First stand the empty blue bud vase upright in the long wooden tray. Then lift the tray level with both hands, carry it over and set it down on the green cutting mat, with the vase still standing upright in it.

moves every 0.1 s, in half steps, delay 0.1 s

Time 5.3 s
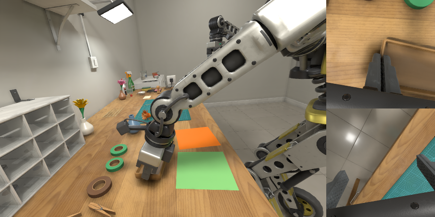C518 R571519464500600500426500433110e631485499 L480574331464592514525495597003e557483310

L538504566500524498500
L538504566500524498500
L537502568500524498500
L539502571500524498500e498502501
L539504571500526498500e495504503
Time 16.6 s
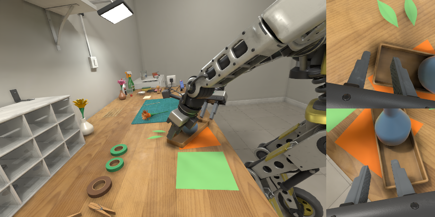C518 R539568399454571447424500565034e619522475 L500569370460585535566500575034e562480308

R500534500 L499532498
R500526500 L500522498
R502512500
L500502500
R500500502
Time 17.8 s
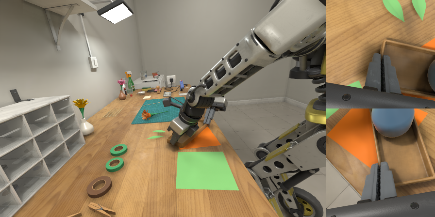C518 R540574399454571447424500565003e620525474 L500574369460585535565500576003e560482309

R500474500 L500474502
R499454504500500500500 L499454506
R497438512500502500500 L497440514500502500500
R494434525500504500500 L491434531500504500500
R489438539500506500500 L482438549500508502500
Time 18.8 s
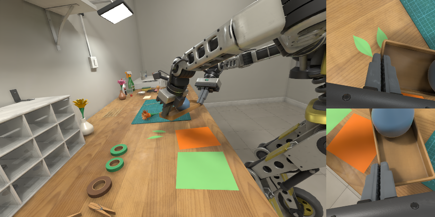C518 R535554418448571453433500574003e623514487 L492554393465585539574500567003e548488316

R477500581500514500500 L468498603502514500500
R477498581500514500500 L468498603500514500500
R477498581500514500500 L468498603500514500500
R477500581500514500500 L468498603502514500500e451538587
R477500581500514500500 L468498603502514500500
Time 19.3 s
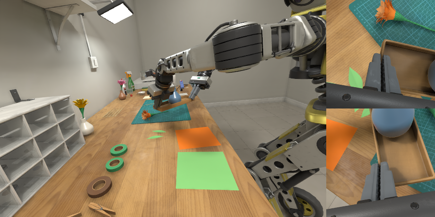C518 R528554441442571460443500582003e627514492 L483554422470585543582500557003e532502337

R477498581500514500500 L470496604501514502500
R477500581502514500500 L470498604501514502500
R476500578502516500500 L470498602502514500500
R476502577500514500500 L471500600502514500500
R477510573500514500500 L472510594502514500500
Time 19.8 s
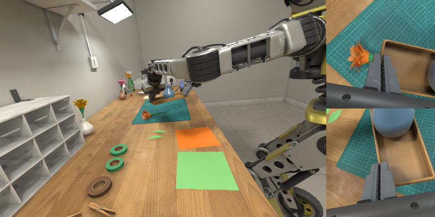C518 R522554463437571468455500589003e628513493 L475554450476585547589500545003e525508366

R479524565500512500500 L474522584500512500500
R483542547500510500500 L482540561500508502500
R491556529 L489556539501506502500
R495564511 L494564517
R497562503 L497562503
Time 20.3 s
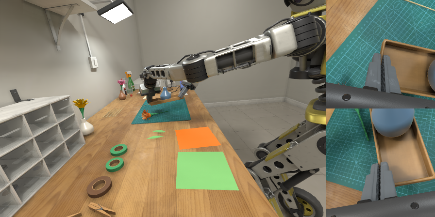C518 R518564476434570473462501593003e626518489 L470564468481585549593500537003e528513387

R500548498 L500548500
R500530498 L500530498
R500514498 L500514498
hold
hold
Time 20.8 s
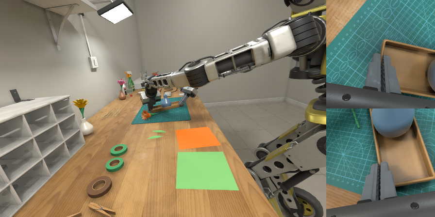C518 R518573477434571473462500593003e625522486 L470574468480585549593500537003e530517389

R499502498500500500525 L500500500500500500525
hold
R500502500
hold
R501498502 L499498498
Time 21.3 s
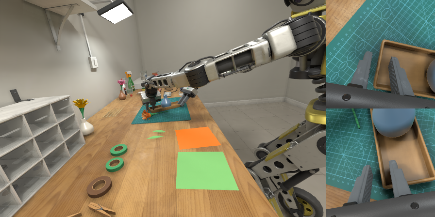C518 R518574476434571473462500593028e625522485 L470574468480585549593500537028e530517389

R500486500 L499484498
R500470500500500500505 L500466498500500500510e491480488
R506446499 L504438491e484468472
R518430500500500500520 L508420481500500500530
R543430500 L515418460
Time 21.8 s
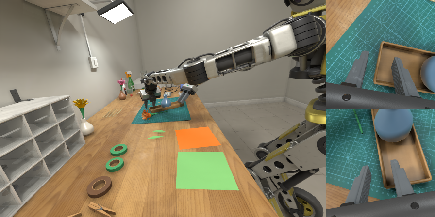C518 R519565476434570473463500593047e628517492 L470564467480585549593500537052e527511383

R566440499500500500520 L522428448500500500513
R576450499 L521448454
R574458499500500500507 L515468471
R556470499 L507486487
R533482498
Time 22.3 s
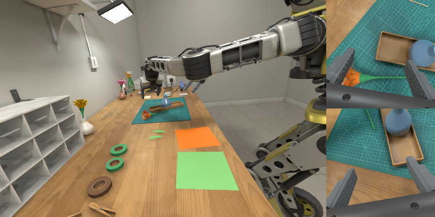C518 R537550476434570474463499593080e644511507 L475549456480585549593501538080e525507369

R515492499
hold
L500500500
hold
hold
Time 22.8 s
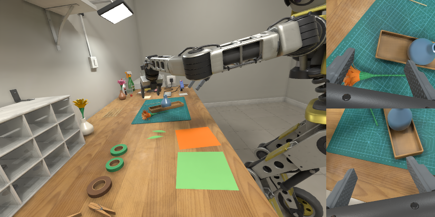C518 R540548476434570474463500593080e646511508 L475549456480585549593500537080e525507369

hold
hold
hold
hold
hold
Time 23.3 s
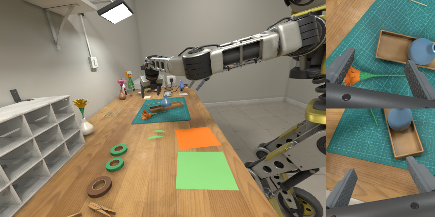C518 R539549476434570474463500593080e646511508 L475549456480585549593500537080e525507369

done
